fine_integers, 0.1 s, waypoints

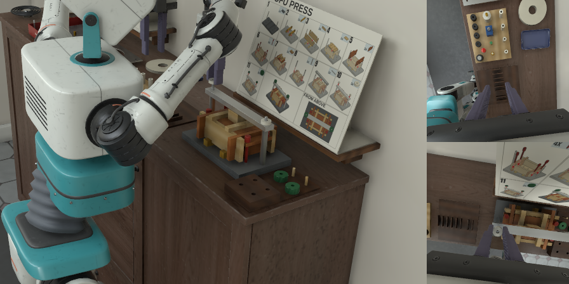R 446 94 173, 1 0 -100, 10 -100 0, 25. L 371 331 184, 0 0 -100, 100 10 0, 41. Base. Camera -438 -1458 913, 44 77 -46, 88 -48 5
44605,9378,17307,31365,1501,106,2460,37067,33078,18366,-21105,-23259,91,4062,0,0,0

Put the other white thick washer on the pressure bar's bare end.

44589,9391,16804,31369,1491,-75,33,37061,33033,18376,-21254,-23113,-67,4062,-17,5,1
